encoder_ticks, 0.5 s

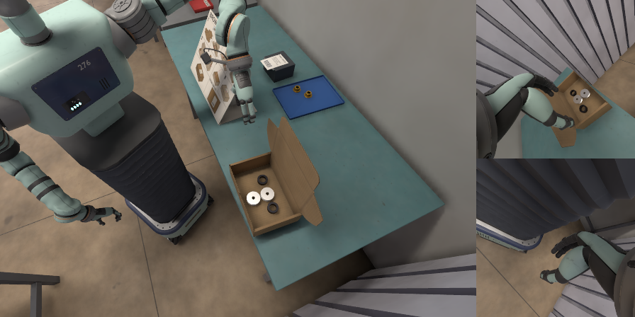R joints -39 12 -6 103 51 -57 -75, 101 -265 611, 4 -29 -96, 36 90 -26, 39, tips 13 13 105, 18 65 106, 4 65 106. L joints 97 91 -88 124 103 -53 40, 450 235 1095, 0 0 -100, -85 53 0, 59, tips 13 -3 105, 18 -75 105, 3 -75 105. Torso joints 288. Base. Camera 720 -109 1589, -33 38 -87, 79 62 -3
1609,2184,1984,3217,2634,1399,1192,39,13,13,105,18,65,106,4,65,106,3150,3086,1052,3457,3215,1442,2505,59,13,-3,105,18,-75,105,3,-75,105,288,0,0,2048

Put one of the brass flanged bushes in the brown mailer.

1610,2191,1985,3211,2647,1405,1183,40,12,13,105,18,65,106,4,65,106,3158,3079,1053,3464,3207,1432,2528,59,13,-3,105,18,-75,105,3,-75,105,288,15,43,2041
